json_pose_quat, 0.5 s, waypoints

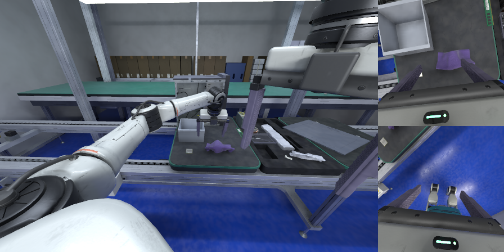R 365 73 348, 0 0 -100, 0 -100 0, 128. L 644 434 115, 24 21 -95, 69 -73 1, 128. Camera 132 67 502, 60 64 -48, 73 -68 0
{"right": {"position": [0.365, 0.073, 0.348], "rotation": [0.000, -1.000, 0.000, 0.000], "gripper": 0.128}, "left": {"position": [0.644, 0.434, 0.115], "rotation": [0.054, -0.917, -0.365, -0.152], "gripper": 0.128}}

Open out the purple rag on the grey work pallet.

{"left": {"position": [0.654, 0.459, 0.050], "rotation": [0.006, -0.927, -0.363, -0.095], "gripper": 0.047}}
